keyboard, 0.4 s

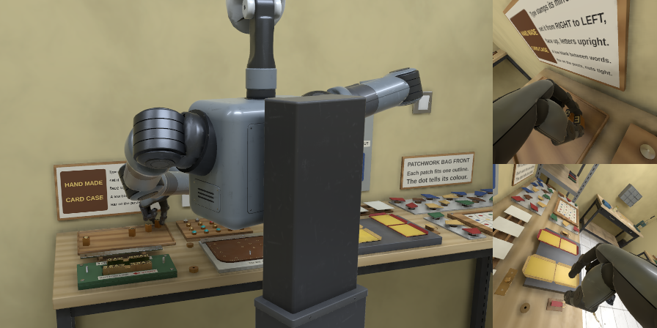R 221 356 1588, -1 100 1, 100 1 -3, 12, tips 16 26 123, 25 66 125, 6 44 75, -13 40 67. L -293 539 1646, 9 97 22, 99 -6 -16, 4, tips 15 -31 124, 25 -59 125, 6 -44 70, -13 -40 62. Base. Camera 578, 0 21 98, 100 0 0

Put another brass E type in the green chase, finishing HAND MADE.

L> a15 r39 s53 e6 j1 x4 middle 0 0 -3 ring 0 0 -3
